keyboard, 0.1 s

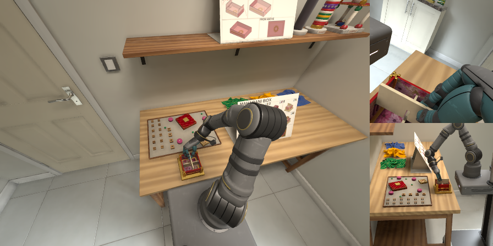R 27 623 309, 0 92 -39, -98 -7 -16, 0, tips 13 32 104, 17 44 106, 4 45 105. Base. Camera 715, 0 75 67, 100 0 0

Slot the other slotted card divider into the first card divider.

> f1
